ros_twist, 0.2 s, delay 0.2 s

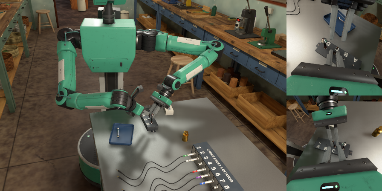R 527 191 87, -45 61 -65, 80 60 1, 22. L 501 227 48, 41 -56 -72, -81 -58 -1, 11. Camera 1544 66 792, -85 9 -51, 9 100 4

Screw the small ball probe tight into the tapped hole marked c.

right_twist: {linear: {x: 0.000, y: 0.000, z: 0.000}, angular: {x: 0.00, y: 0.00, z: 0.00}}
right_gripper: {position: 0.022}
left_twist: {linear: {x: 0.000, y: 0.002, z: -0.002}, angular: {x: 0.00, y: -0.01, z: 0.01}}
left_gripper: {position: 0.011}
